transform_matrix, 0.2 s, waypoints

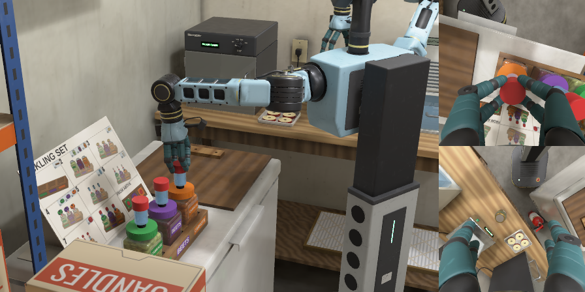R 347 -220 358, 0 0 -100, 0 100 0, 112, tips 19 -66 131, 19 66 131, -19 66 131, -19 -66 131. L 90 614 209, -9 -10 -99, -76 65 0, 14, tips 19 16 129, 19 -15 128, -19 -18 129, -19 20 130. Base. Camera -1202 1355 905, 76 -51 -40, -56 -83 0
right matrix: -1.000 0.001 -0.001 0.347 0.001 1.000 0.002 -0.220 0.001 0.002 -1.000 0.358; gripper: 0.112; thumb: 0.019 -0.066 0.131; index: 0.019 0.066 0.131; middle: -0.019 0.066 0.131; ring: -0.019 -0.066 0.131
left matrix: -0.644 -0.760 -0.088 0.090 -0.753 0.650 -0.096 0.614 0.130 0.005 -0.991 0.209; gripper: 0.014; thumb: 0.019 0.016 0.129; index: 0.019 -0.015 0.128; middle: -0.019 -0.018 0.129; ring: -0.019 0.020 0.130
base: 0.000 0.000 0.000

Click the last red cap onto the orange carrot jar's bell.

right matrix: -1.000 0.001 -0.001 0.347 0.001 1.000 0.002 -0.218 0.001 0.002 -1.000 0.358
left matrix: -0.644 -0.760 -0.091 0.089 -0.752 0.650 -0.105 0.615 0.139 0.001 -0.990 0.217; gripper: 0.000; thumb: 0.018 0.006 0.125; index: 0.019 0.001 0.121; middle: -0.019 0.003 0.121; ring: -0.019 -0.002 0.121
